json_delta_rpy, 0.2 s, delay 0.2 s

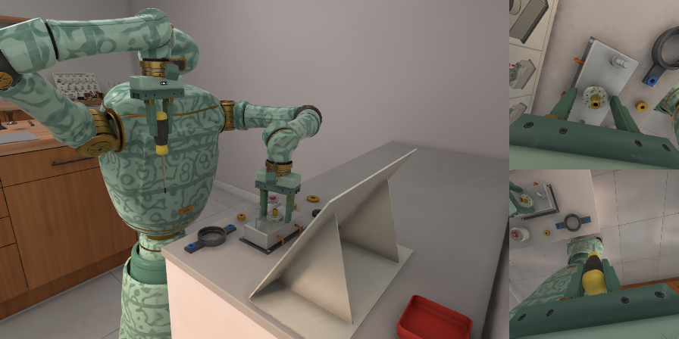R 317 -166 296, -1 0 -100, 5 -100 0, 29. L 500 53 62, 0 -1 -100, -98 -22 0, 61. Base. Camera 960 -549 447, -63 70 -32, 74 67 2

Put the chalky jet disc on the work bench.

{"right": {"grip": 0.17}, "left": {"position": {"x": 0.6, "y": 0.3, "z": 0.2}, "grip": 0.43}}
